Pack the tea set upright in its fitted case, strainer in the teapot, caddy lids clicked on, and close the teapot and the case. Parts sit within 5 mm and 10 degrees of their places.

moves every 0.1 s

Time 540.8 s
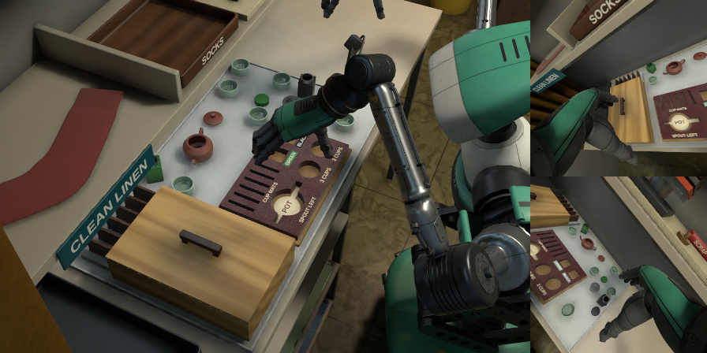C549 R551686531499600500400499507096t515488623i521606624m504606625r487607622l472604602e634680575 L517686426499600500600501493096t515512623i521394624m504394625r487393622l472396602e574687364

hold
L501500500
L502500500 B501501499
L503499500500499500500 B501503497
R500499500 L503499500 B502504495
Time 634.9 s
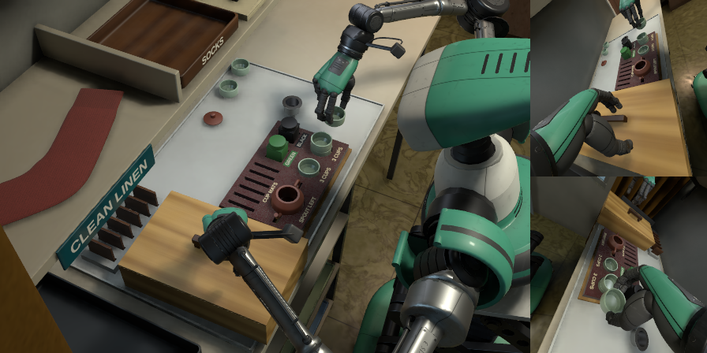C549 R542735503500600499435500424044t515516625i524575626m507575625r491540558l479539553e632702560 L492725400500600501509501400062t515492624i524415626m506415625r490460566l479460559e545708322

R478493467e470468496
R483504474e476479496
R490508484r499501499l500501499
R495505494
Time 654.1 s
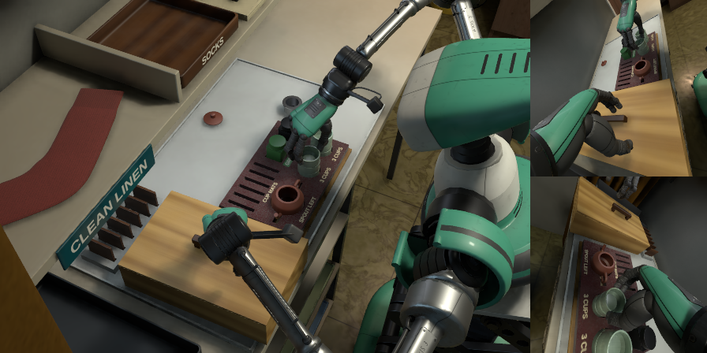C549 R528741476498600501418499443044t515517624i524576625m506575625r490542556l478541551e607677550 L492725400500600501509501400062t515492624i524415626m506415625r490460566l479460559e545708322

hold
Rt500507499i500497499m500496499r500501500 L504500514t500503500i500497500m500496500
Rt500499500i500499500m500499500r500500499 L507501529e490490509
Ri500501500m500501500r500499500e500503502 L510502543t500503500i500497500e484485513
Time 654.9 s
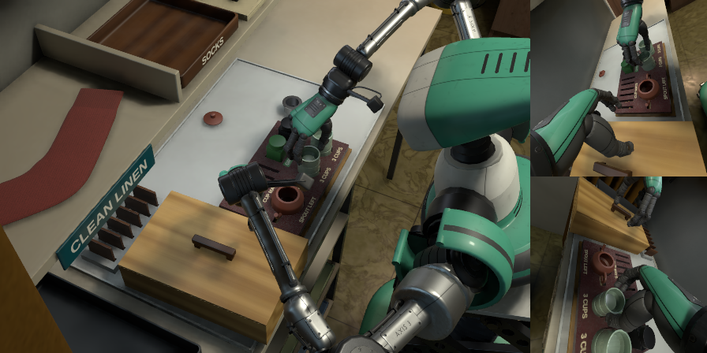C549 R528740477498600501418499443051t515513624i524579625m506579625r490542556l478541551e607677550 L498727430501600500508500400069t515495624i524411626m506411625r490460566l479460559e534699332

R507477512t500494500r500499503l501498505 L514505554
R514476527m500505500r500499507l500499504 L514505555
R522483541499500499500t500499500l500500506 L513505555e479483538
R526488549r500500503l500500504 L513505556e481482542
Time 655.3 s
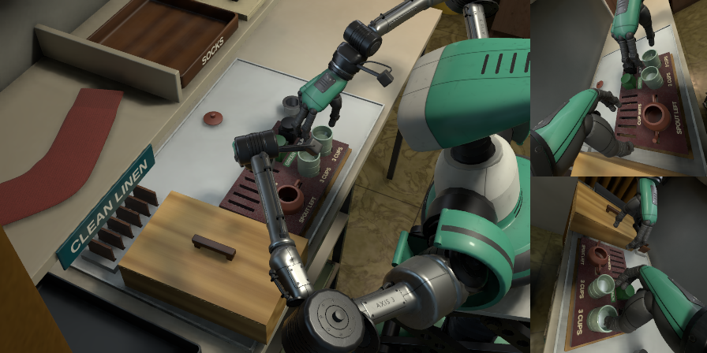C549 R534732489498600500418498443062t515508624i524585625m506585625r490540563l478539557e618684555 L503729452501600500508500400069t515495624i524411626m506411625r490460566l479460559e525692346

R527490550r500500502l501500503 L514505555e484483543
R527491550r500500502 L513506554e486486545
R526491551r500500502l500500501 L513505554e488488548
R526491551r500500502 L513505555e491490549
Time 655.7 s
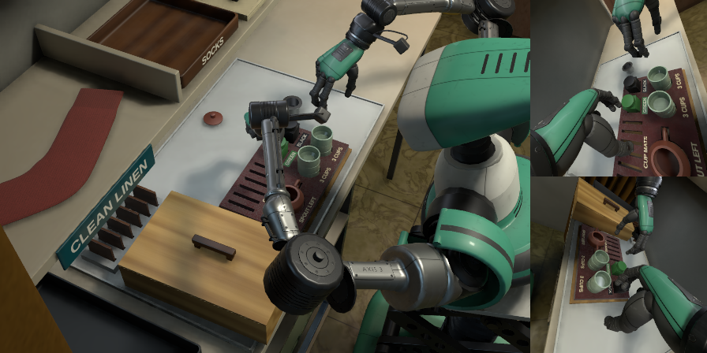C549 R543728508498600500418498443062t515508624i524585625m506585625r490540565l479539559e635702560 L507731471501600500508500400069t515495624i524411626m506411625r490460566l479460559e518686365

R527491551500500498500 L513505555e494492551
R527492551500501498500 L512506555e497495552
R525492550 L512505555e501496552
R523496544 L513506554e504499553
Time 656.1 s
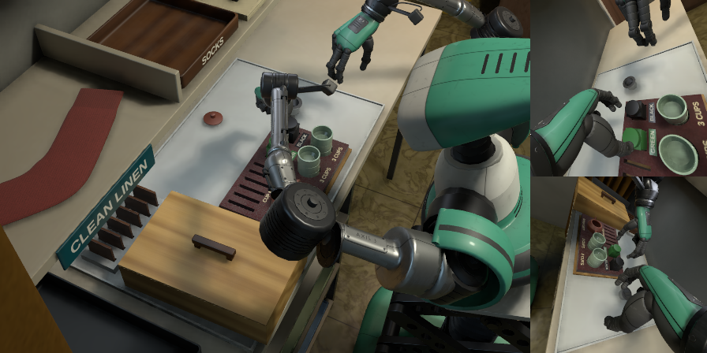C549 R554725531498600500417498444062t515508624i524585625m506585625r490540566l478539559e644717558 L512734497501600500508500400069t515495624i524411626m506411625r490460566l479460559e516683387

R519497535500500500500 L513506554e507502552
R511498521 L513505555e510506554
L513508554e513509552
R500500501501500499500 L512512552
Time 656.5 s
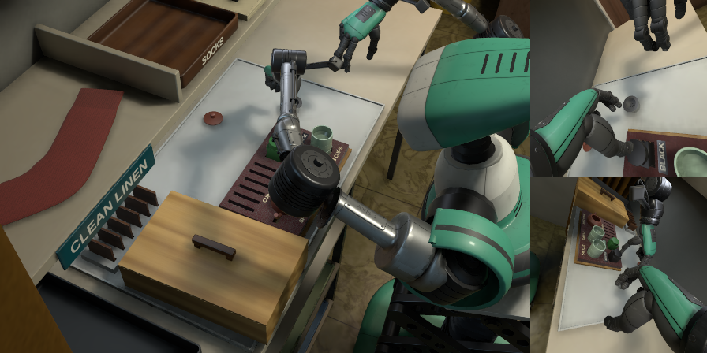C549 R558724539498600499417498444062t515508624i524585625m506585625r490540566l478539559e647722557 L517737519501600500508500400069t515495624i524411626m506411625r490460566l479460559e520686409

L511516549e515523546
L509524537e508534536
L505525525501500500500e503534522
L501515512
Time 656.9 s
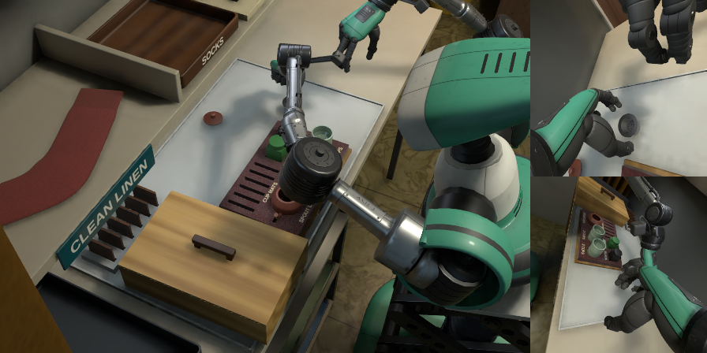C549 R558724539499600500417499444062t515508624i524585625m506585625r490540566l478539559e646722557 L520746533501600500508500400069t515495624i524411626m506411625r490460566l479460559e523697425

hold
L500499500
hold
R500500500 L499502500t500497500i500502500m500503500
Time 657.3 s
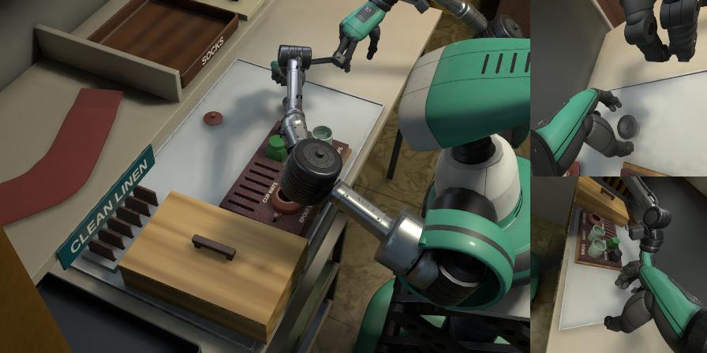C549 R558724539499600500417499444062t515508624i524585625m506585625r490540566l478539559e646721557 L520746534501600501508501400068t515495624i524411626m506411625r490460566l479460559e524698426

L499509499t500496500i500501500m500501500e497509499
L499516498501501500500t500490500i500504500m500504500r500500499l500500499e494517497
L499520498t500499500i500499500m500501500r500500501l500501500e494520498
L499519499500500500500t500494500i500503500m500504500r500500499e496520499
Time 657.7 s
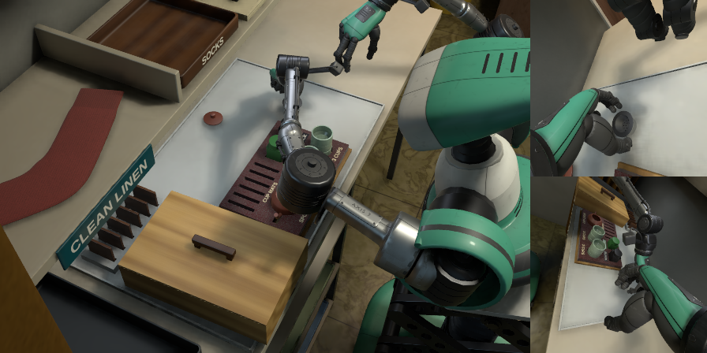C549 R558724539499600500417499444062t515508624i524585625m506585625r490540566l478539559e647721557 L519753533501600502507502400060t515489624i524413626m506414625r490460566l479461559e522704425

L501512500t500503500i500501500m500501500r500500501l500500501e498513500
L501504500t500503500e499505500
Lm500499500
hold
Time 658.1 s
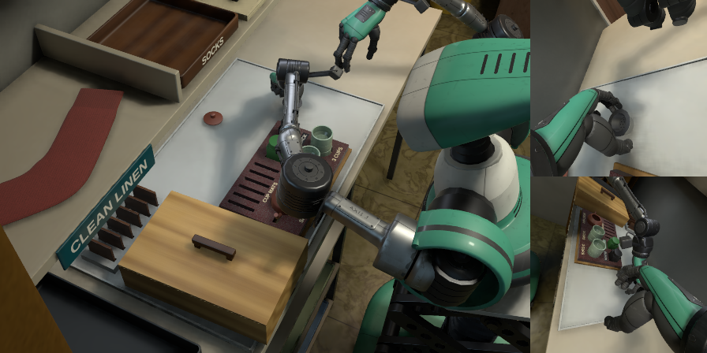C549 R558724539499600500417499444062t515508624i524585625m506585625r490540566l478539559e646722557 L519755533501600501508501400061t515491624i524415626m506415625r490460566l479461560e521707425

hold
hold
Lt500494500i500505500m500506500
Lt500488500i500511500m500511500
Lt500488500i500511500m500511500
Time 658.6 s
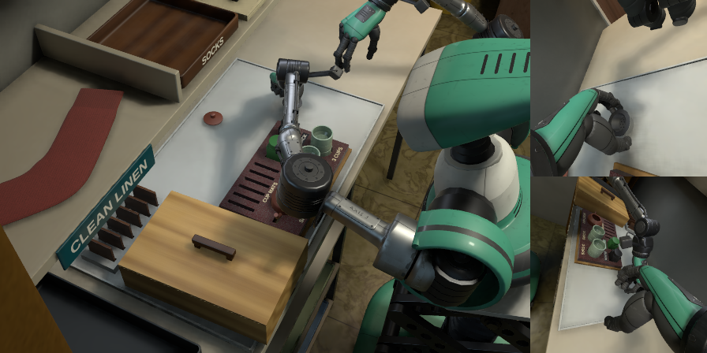C549 R558724539499600500417499444062t515508624i524585625m506585625r490540566l478539559e646722557 L519755533501600501508501400046t515484624i524422626m506423625r490460566l479461560e521707425

Lt500497500i500501500m500501500r500500499
Lt501493499i500503499m500503499r500500498l500500498
Lt500498500i500503500m500502500r500500499l501500500
Lt500499500
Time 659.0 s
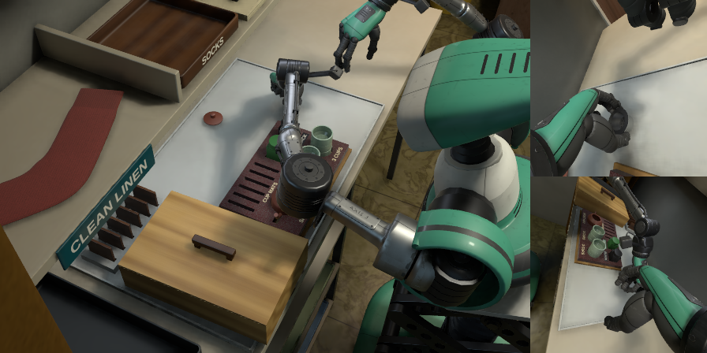C549 R558724539499600500417499444062t515508624i524585625m506585625r490540566l478539559e646722557 L519755533501600501508501400037t515479624i524426626m506427625r490460565l479461559e521707425

Lt500496499i499504499m500503499r500499499l500500499
Lt501492498i499504499m500504499r500500497l500500497
Lt501494499i500502499m500502499
Lt500494500i500504500m500504500r500500497l501499497
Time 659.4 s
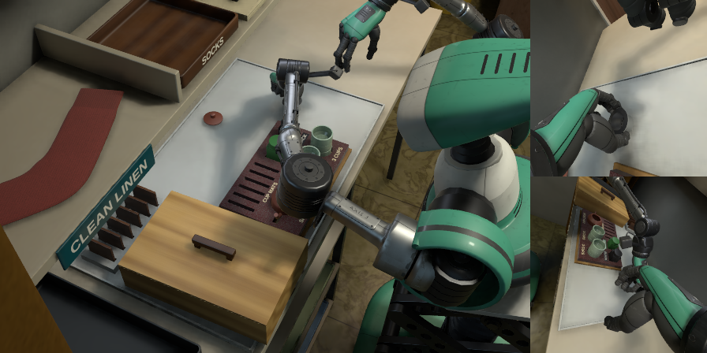C549 R558724539499600500417499444062t515508624i524585625m506585625r490540566l478539559e646722557 L519755533501600501508501400035t515477624i524427625m506428625r490460563l479461557e521707425

Lr500500497
L500492498t500495499l500499498
L500480495t500496499i500503499m500502499r500500497l500500498
L499469485500500501500t500498499m500501499r500499498l500499498
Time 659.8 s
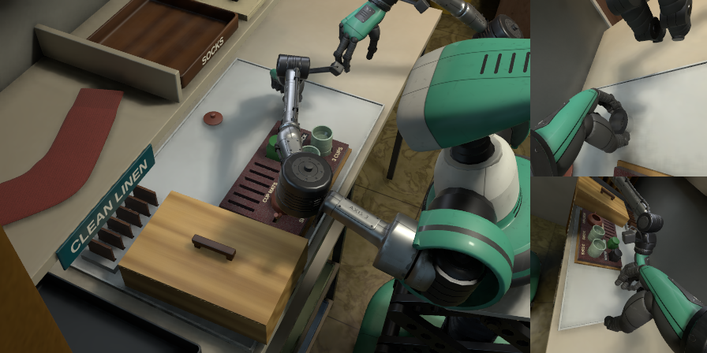C549 R558724539499600500417499444062t515508624i524585625m506585625r490540566l478539559e646722557 L519752533501600501508501400034t515478624i524428625m506429625r490460560l479460554e521706424

L498464472500500502500t500499500i500501500r499499500l500499500
L498464462501500502500r499499502l500500502
L497467457501500502500t500497500m500501500l500501502e485481458
L497474452500500502500t500497500e487482454
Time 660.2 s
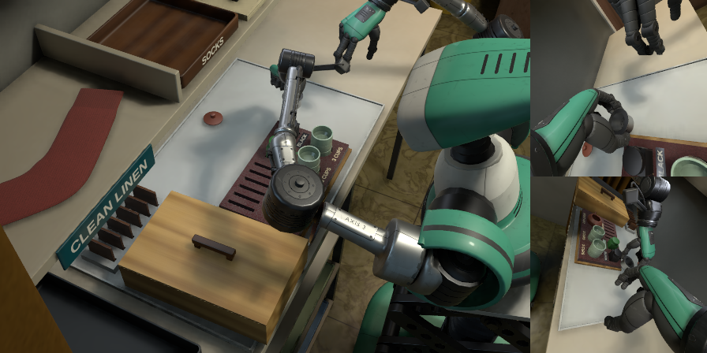C549 R558724539499600500417499444062t515508624i524585625m506585625r490540566l478539559e646722557 L519736516497600503508503400036t515479624i524428625m506428625r490459561l478460555e516698410

L497483448500500502500t500498500r500500501l501501501e488488450
L497492446500500502500r500500501e490494448
L496496445500500502500t500499500m500501500r500500502l501500501
L496497444500500502500l500500501
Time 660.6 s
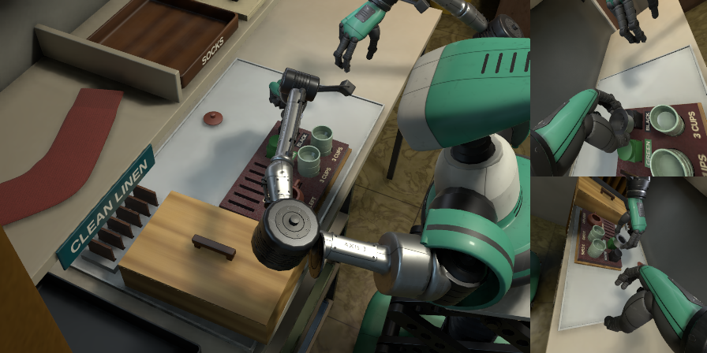C549 R558724539499600500417499444062t515508624i524585625m506585625r490540566l478539559e647721557 L518733497494600504508504400036t515479624i524428625m506428625r490459562l479460556e512695389

L496497443500500502500r500500502l500500502
L496498444500500502500t501499500e505503444
L496500444500500502500
L496503445500500502500r500501501
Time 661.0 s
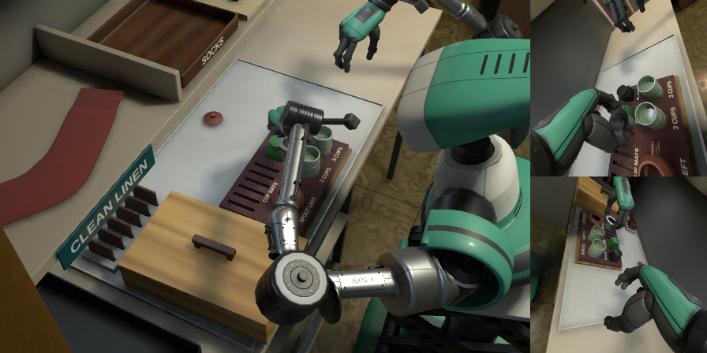C549 R558724539499600500417499444062t515508624i524585625m506585625r490540566l478539559e646722557 L517732471490599505508506401036t516480625i524428625m506429625r490459564l478460558e514697365

L496507445500500502500t500499500
L497513452500500502500
L497518463500500502500l500501501e518513463
L498516478e513507476
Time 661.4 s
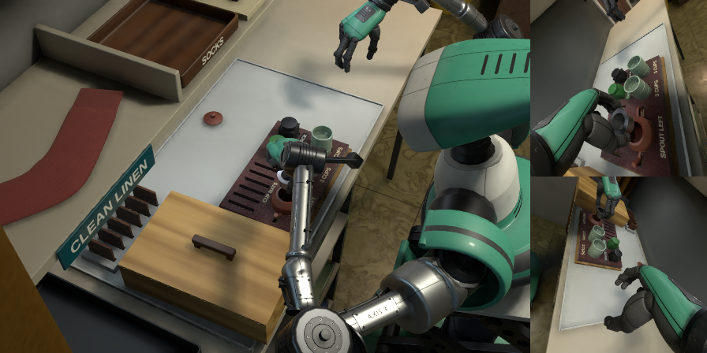C549 R558724539499600500417499444062t515508624i524585625m506585625r490540566l478539559e646722557 L516738454486599506508507401036t516480625i524428625m506429625r490460565l478461559e522703346

L499509490
L501503498
hold
hold
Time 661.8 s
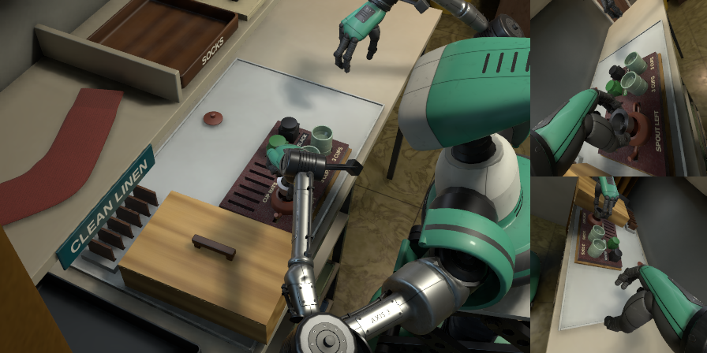C549 R558724539499600500417499444062t515508624i524585625m506585625r490540566l478539559e647721557 L516739453486599506508507401036t515480625i524428625m506429625r490460565l478461559e524704343

L499502500500501499500
L498505500
L498508500
L499509500
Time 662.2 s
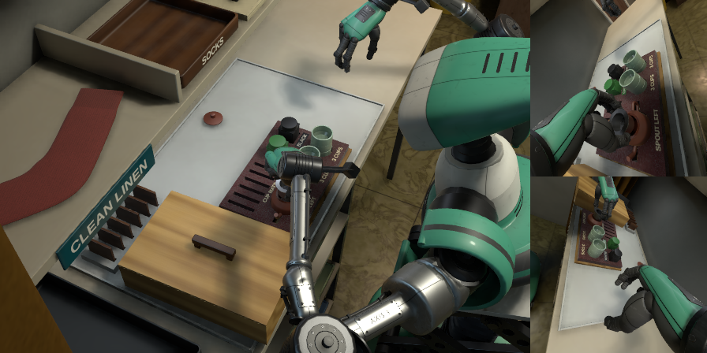C549 R558724539499600500417499444062t515508624i524585625m506585625r490540566l478539559e647721557 L516742453487599506507507400036t515480625i524428625m506429625r490460565l478461559e523705343

L501508500
L501506500
hold
L500501500
